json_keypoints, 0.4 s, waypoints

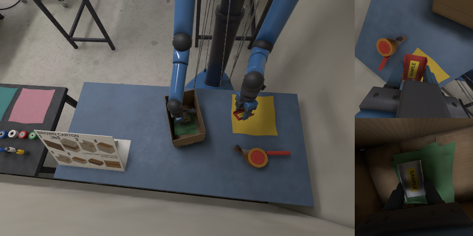R 563 -140 30, -5 11 -99, 90 44 0, 49. L 529 173 247, 22 11 -97, -76 -61 -24, 49. Base. Camera 909 -6 1067, -32 -15 -94, -27 96 -6
{"right": {"points": [568.5, -153.1, 149.1, 531.6, -155.4, 29.8, 593.6, -124.6, 30.1]}, "left": {"points": [502.9, 160.1, 363.1, 502.7, 152.2, 238.4, 555.0, 194.4, 254.9]}, "base": [0.0, 0.0, 0.000]}

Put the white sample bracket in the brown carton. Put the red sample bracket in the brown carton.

{"right": {"points": [567.5, -153.0, 148.7, 525.9, -157.6, 29.4, 597.8, -122.0, 29.9]}, "left": {"points": [502.9, 159.9, 363.2, 504.5, 153.5, 239.1, 553.2, 192.9, 254.5]}, "base": [0.0, 0.1, 0.000]}
